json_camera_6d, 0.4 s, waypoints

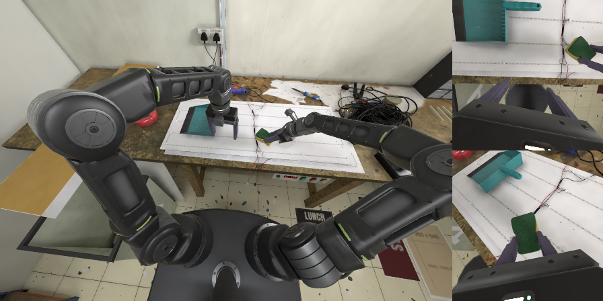R 230 -70 803, -42 14 90, 68 -61 41, 46. L -7 -74 668, 7 52 85, 95 22 -21, 90. Camera 1523, 0 -55 -83
{"right": {"position": [0.230, -0.070, 0.803], "rotation": [-0.606, -0.778, -0.166, 0.676, -0.614, 0.408], "gripper": 0.046}, "left": {"position": [-0.007, -0.074, 0.668], "rotation": [0.293, -0.826, 0.481, 0.954, 0.217, -0.209], "gripper": 0.090}}

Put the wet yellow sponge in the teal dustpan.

{"right": {"position": [0.180, -0.082, 0.786], "rotation": [-0.744, -0.605, -0.283, 0.425, -0.756, 0.498], "gripper": 0.045}, "left": {"position": [0.008, -0.085, 0.686], "rotation": [0.533, -0.781, 0.324, 0.826, 0.399, -0.399], "gripper": 0.090}}
